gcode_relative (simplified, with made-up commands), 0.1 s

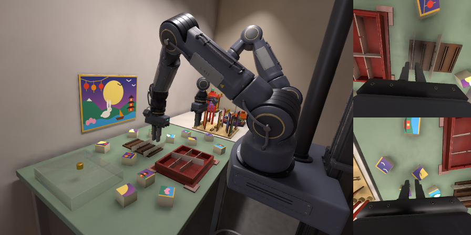R 440 -130 119, 0 1 -100, 0 100 1, 14. L 523 119 73, 0 0 -100, 100 7 0, 14. Base. Camera 27 704 404, 53 -80 -27, -81 -58 10

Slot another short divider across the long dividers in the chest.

T2 G91 G1 X0.1 Y0.3 Z-3.9
